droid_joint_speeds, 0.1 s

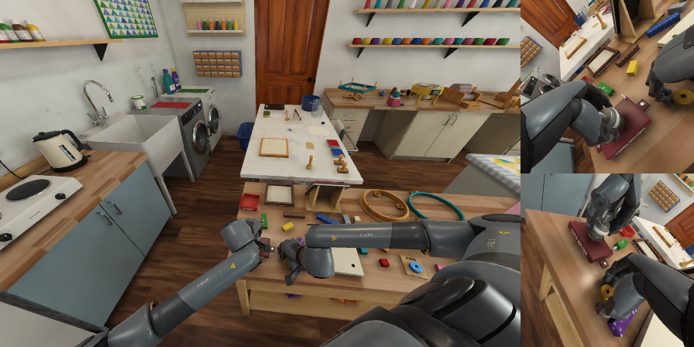R joints 7 81 -47 128 -164 48 -107, 372 -244 16, 0 0 -100, 100 2 0, 41, tips 17 18 123, 26 75 124, 6 76 124, -13 40 67. L joints 35 12 -68 94 12 -65 45, 474 -152 61, -1 0 -100, -79 61 1, 39, tips 17 -18 124, 26 -73 125, 6 -73 124, -13 -40 64. Torso joints 723. Base. Camera 129 -33 689, 72 -30 -63, -38 -92 0

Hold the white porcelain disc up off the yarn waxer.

[0.00, 0.00, 0.00, 0.00, 0.00, 0.00, 0.00, 0.50, -0.001, -0.049, 0.000, 0.007, 0.050, 0.000, 0.000, 0.049, 0.000, 0.000, 0.000, 0.000, 0.02, 0.01, 0.03, 0.06, 0.02, -0.07, -0.01, 0.76, 0.000, 0.000, 0.000, 0.000, 0.000, 0.000, 0.000, 0.000, 0.000, 0.000, 0.000, 0.000, 0.000, 0.000, 0.000, 0.00]
